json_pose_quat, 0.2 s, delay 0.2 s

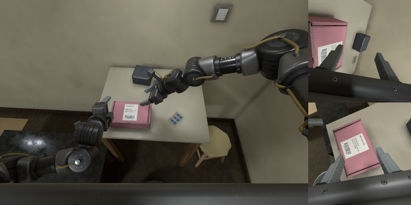R 548 44 196, 16 65 -74, 97 -24 0, 70. L 495 208 199, 86 -5 -51, 51 -2 86, 70. Base. Head 0 56. Camera 121 0 788, 56 0 -83, 0 -100 0
{"right": {"position": [0.548, 0.044, 0.196], "rotation": [0.222, -0.733, -0.577, -0.284], "gripper": 0.070}, "left": {"position": [0.495, 0.208, 0.199], "rotation": [0.361, 0.629, 0.598, 0.342], "gripper": 0.070}, "base": [0.000, 0.000, 0.000], "head": [0.000, 0.980]}

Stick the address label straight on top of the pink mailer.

{"done": true}
